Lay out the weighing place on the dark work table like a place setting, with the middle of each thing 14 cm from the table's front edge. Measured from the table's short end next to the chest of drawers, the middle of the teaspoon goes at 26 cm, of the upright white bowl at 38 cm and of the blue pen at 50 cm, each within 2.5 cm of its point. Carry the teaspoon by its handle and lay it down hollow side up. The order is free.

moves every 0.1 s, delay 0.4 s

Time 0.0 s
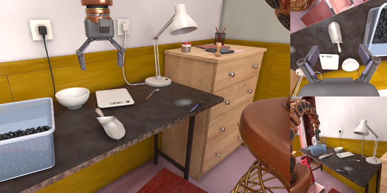C522 R474533392500600500408500461096e529450386

hold
R502501503500501500500
R503503507500502500460
R506507516500504500460
R509512525500506500460
R513516534500508500460
R515519540500509500460
R517521544500510500460
R517521545500511500468
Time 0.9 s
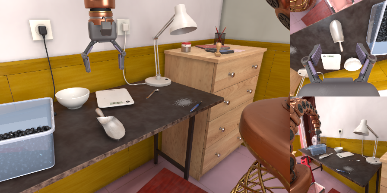C522 R476536397500600500406500465083e530450388

R517521545500511500500
R517521545501511500500
R517521545501511500500
R517522545501511500500
R518523545501511500500
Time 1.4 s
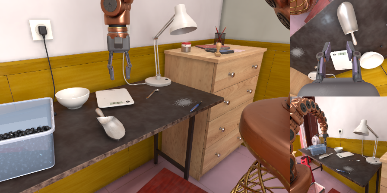C522 R484547420500600499401500483037e533453403

R518522544500511500500
R517522544500511501500
R516522545501511501500
R517521545501511500500
R517521545501511500500
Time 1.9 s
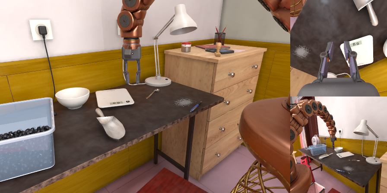C522 R493559444500600500400500503028e536460421

R517522545501511500500
R517522545501511500500
R517522545501511500500
R517523543500511500500
R514522539500510500500
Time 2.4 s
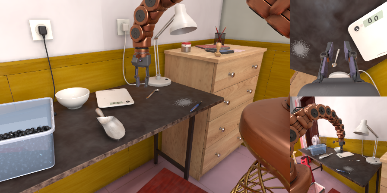C522 R501571469500600499403500524028e540470440

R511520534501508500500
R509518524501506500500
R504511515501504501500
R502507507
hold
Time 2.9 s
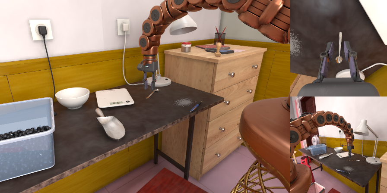C522 R510583492501600499410501543028e543483457

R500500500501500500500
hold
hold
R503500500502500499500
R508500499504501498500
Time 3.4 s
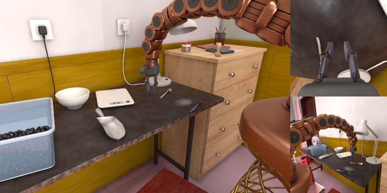C522 R512587498500600500412500547028e544490462

R515499499508501495500
R523498499512502492500
R528498499515503491500
R529497499515503491500
R525498499512502493500
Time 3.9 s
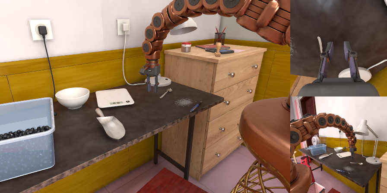C522 R514587497502600504412500548028e545489460

R518498500507501496500
R510499500503501498500
R504501499
R501500499500500499500
R500500500
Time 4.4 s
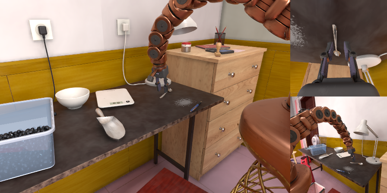C522 R526587497515595527414500551028e544482451

hold
hold
R500505499
R499510498500501500500
R499513499
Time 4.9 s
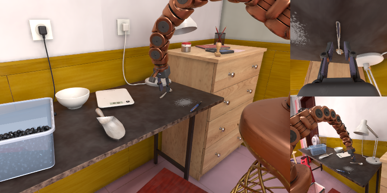C522 R529586497518594529414500552028e544482449

R499511499500501500500
R500506500
R500502500
hold
R500500500500500501479
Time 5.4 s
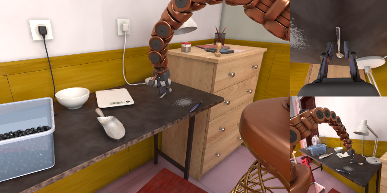C522 R529590497518594529415500552028e543485450

hold
R500500500500500500500
hold
hold
hold
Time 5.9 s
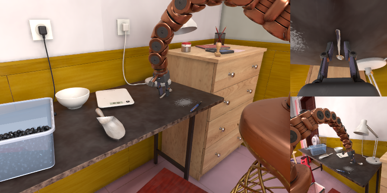C522 R529592496518594529415500553026e543486450

hold
hold
R500492500
R500485500
R500482500
R500484500
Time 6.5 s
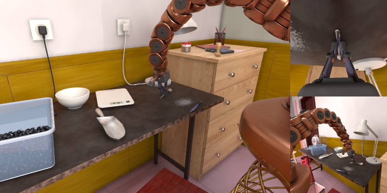C522 R529592496518594529415500553007e543486450

R501490500
hold
hold
hold
R501498499500497500500
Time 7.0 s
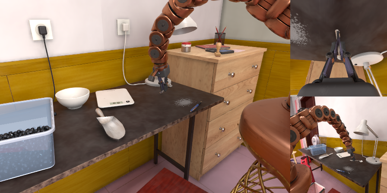C522 R528584496518594529415500553007e544481449

R502496497500494500500
R503494493500489500500
R504493490500484500500e511486492
R505493487500482500500e513485491
R505496486500482500500e512488491
R506498486500482500500
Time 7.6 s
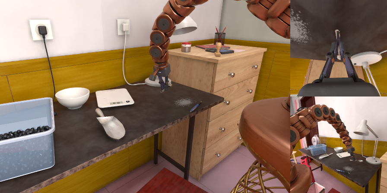C522 R529584496517594530413500549007e545479448

R506497486500482500500
R506498486499482500500
R506500486499482500500
R507499486500482500500
R506499486500482500500
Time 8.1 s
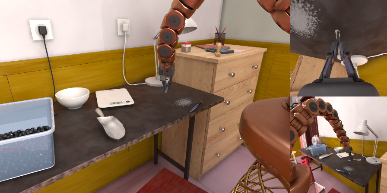C522 R532581489506594534402500519007e551472443

R506501487499482500500
R506503486499482500500
R507503486500482500500
R506504487500482500500
R506506488499482499500
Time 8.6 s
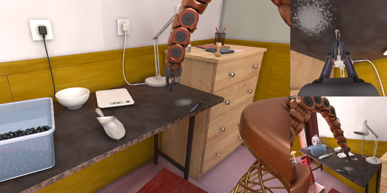C522 R535580482495594535401500485007e557468438

R504508490499482500500
R504512491499483500500
R503515492499485500500
R503515495500490500500
R502513497
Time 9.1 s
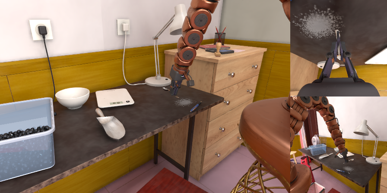C522 R538583474484594531412501453007e562468437

R501510499
R500507500
hold
hold
hold
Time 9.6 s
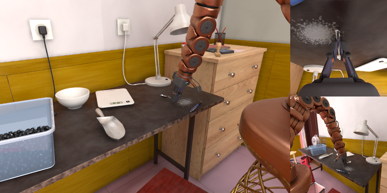C522 R540590471478594526424501435007e561473437

R500500500500500500521
hold
hold
hold
hold
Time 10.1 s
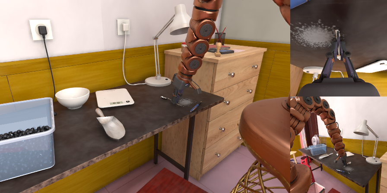C522 R540592471478594526424500435007e559475437

hold
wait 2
R500496500
R500490500
R500481500499503500500
R501474501498507500500
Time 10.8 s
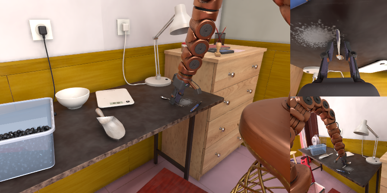C522 R540592471478594526424501435028e559475437

R501471501496512500500
R501472500495516500500
R502473499495518499500
R503473498495518499500e520482503
R506474497494518500500e521483503
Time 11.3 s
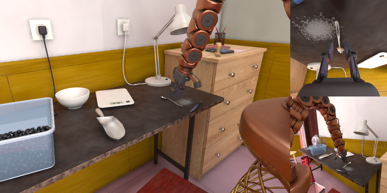C522 R540583471479594526420499440028e565468439

R510476497494518500500e518484500
R515481494494518499500e515486497
R520487492495519499500e514488495
R523495490495519499500
R525504490494518499500
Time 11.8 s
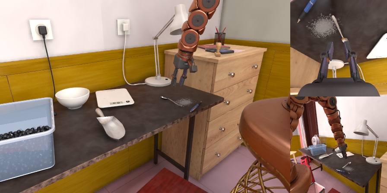C522 R542568470487597522405494469028e577457441

R523511491494518499500
R521516492494518499500
R517520493495518499500
R514523494495518499500
R511525494495518500500
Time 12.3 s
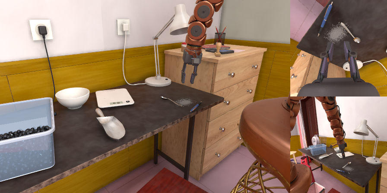C522 R554565465494599515400493503028e585452439

R509525496495518500500
R508525497495517500500
R507525497495516500500
R505519497496511500500
R502512499498506500500
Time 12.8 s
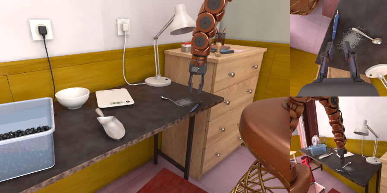C522 R561577462499600506407496537028e583458444

R501506499
hold
hold
hold
R500505500
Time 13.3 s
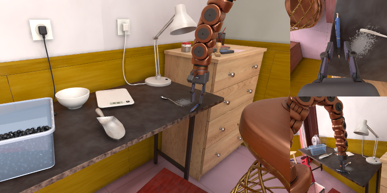C522 R564587461500600500417500556028e581467451

R500510500
R500513500
R501512500
hold
R500501500
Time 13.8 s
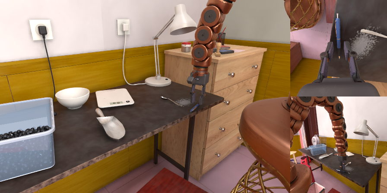C522 R564588461500600500417500556028e581468451

R500500500501501500480
hold
R500500500500500500500
R499500501
hold
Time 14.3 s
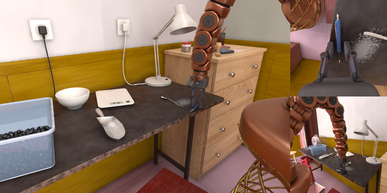C522 R564592461500600500417500556028e579471452

R500500500
hold
R500500500500500500497
hold
hold
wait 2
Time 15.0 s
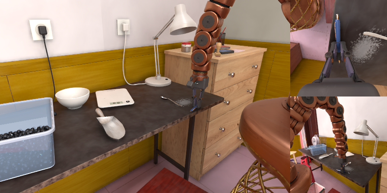C522 R564593461500600500417500556009e578472452

R501493500
R501485500
R500482500
R500484500
R500491499
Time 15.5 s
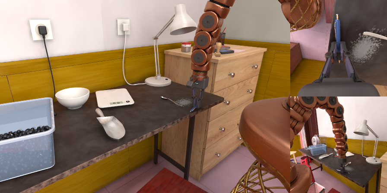C522 R564593461500600500417500556009e578472452

R500497500
hold
hold
R495498498500497500500e501500500
R489496496500494500500
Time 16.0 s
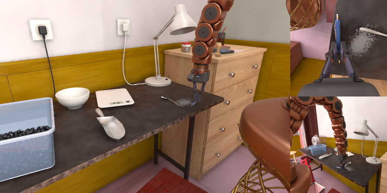C522 R564585461500600500417500556009e581465450

R480494494500490500500
R472493491500486500500
R466494489500483500500
R463495489500482500500
R463497489500481500500
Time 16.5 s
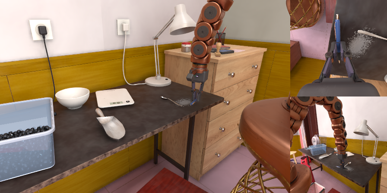C522 R562584460500600500415500553009e581465449

R464499487500481500500
R463500488500482501500
R463500489500482501500
R464500488499482501500
R463499488500482501500
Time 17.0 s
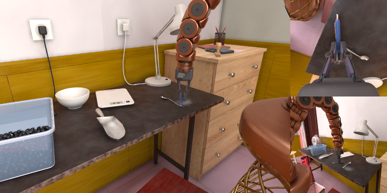C522 R546581455500600500404500528009e570465444

R462499489500482501500
R464501488500481500500
R464501488500481500500
R463500487500482501500
R463500488501482501500
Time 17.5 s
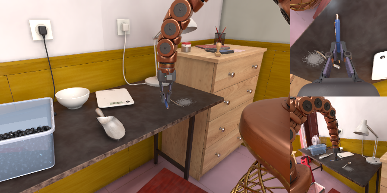C522 R524581448500600500400500490009e556468438

R465504488501482500500
R465510490500482501500
R469516490500483501500
R478519493500488501500
R489521496500493500500
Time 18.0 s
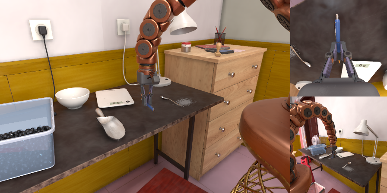C522 R506581441500600500408500460009e542473430

R496515500501497501500
R500511500
hold
hold
R500500500
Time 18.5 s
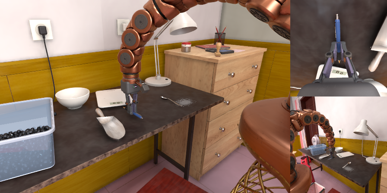C522 R490590436501600499424500435009e530484423

hold
R500500500500500500519
hold
hold
hold
